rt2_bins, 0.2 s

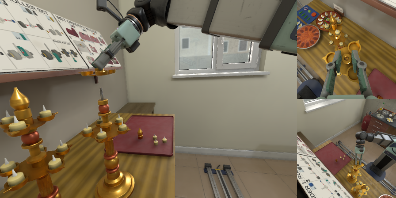R 675 -229 414, 55 49 -67, 66 -75 0, 24. Camera 474 121 403, 19 -95 -25, -98 -18 -6

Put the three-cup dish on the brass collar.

0 128 130 119 128 128 128 220
